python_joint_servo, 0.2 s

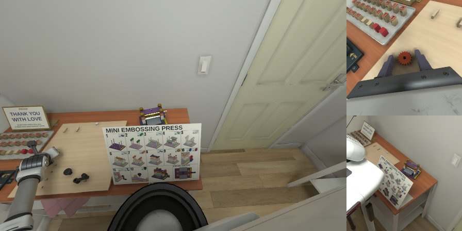R joints -95 70 91 77 134 37 -31, 719 577 30, 64 45 -62, 58 -82 0, 56. Torso joints 682. Base. Head -15 46. Camera 248 -21 654, 67 -18 -72, -26 -97 0
arm.servo_j([-1.659, 1.214, 1.588, 1.341, 2.333, 0.645, -0.540])
arm.gripper.move(0.056)
torso.move(0.682)
base.move(0.000, 0.000, 0.000)
head.move(-0.263, 0.802)

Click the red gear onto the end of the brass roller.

arm.servo_j([-1.657, 1.209, 1.589, 1.333, 2.336, 0.639, -0.538])
head.move(-0.261, 0.803)
